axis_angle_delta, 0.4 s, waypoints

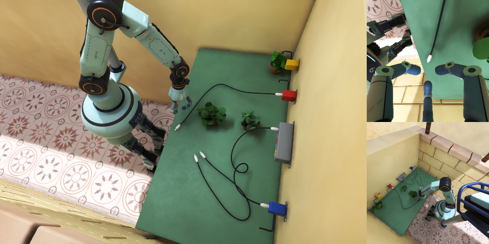R 333 41 116, -9 -27 -96, 77 -63 10, 33, tips 0 -24 133, 21 12 132, -21 12 133. Base. Camera 654 -472 1043, -26 42 -87, 95 28 -15

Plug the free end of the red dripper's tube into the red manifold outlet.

position: -0.5 -3.6 -7.5; rotation: -0.68 0.08 -0.73 20.9; gripper: 3.3; thumb: 0.0 0.0 0.0; index: 0.0 0.0 0.0; middle: -0.1 0.0 0.0
base: 0.0 0.0 0.0
